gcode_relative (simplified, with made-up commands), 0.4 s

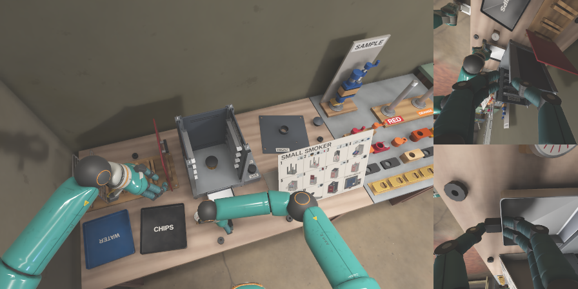R 444 -59 47, 5 -35 -94, 100 3 4, 25, tips 0 -41 145, 12 2 144, -12 1 145. L 519 149 404, 14 -44 -89, 95 31 0, 20, tips 0 19 145, 12 -18 147, -12 -18 147. Base. Camera 197 70 1109, 48 -15 -86, -29 -96 1

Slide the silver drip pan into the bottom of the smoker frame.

T1 G91 G1 X-3.9 Y0.4 Z0.2 A0.0 B0.0 C0.0 S10.6
T2 G91 G1 X0.0 Y0.0 Z0.0 A0.0 B0.0 C0.0 S20.3
